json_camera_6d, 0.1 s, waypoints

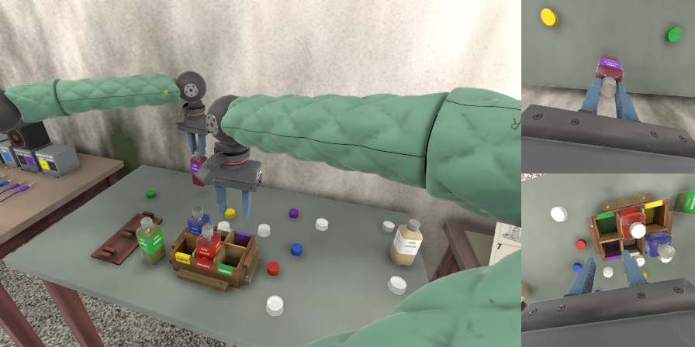R -58 81 598, -2 86 51, -96 -16 23, 43. L -207 -74 896, -2 86 50, -90 -23 37, 24. Camera 556, 2 -86 -50
{"right": {"position": [-0.058, 0.081, 0.598], "rotation": [-0.275, 0.481, -0.832, -0.961, -0.156, 0.228], "gripper": 0.043}, "left": {"position": [-0.207, -0.074, 0.896], "rotation": [-0.433, 0.448, -0.782, -0.901, -0.231, 0.367], "gripper": 0.024}}

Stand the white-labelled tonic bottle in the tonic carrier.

{"right": {"position": [0.020, 0.083, 0.607], "rotation": [-0.302, 0.479, -0.825, -0.953, -0.162, 0.255], "gripper": 0.043}, "left": {"position": [-0.172, -0.051, 0.830], "rotation": [-0.440, 0.450, -0.777, -0.898, -0.234, 0.373], "gripper": 0.015}}
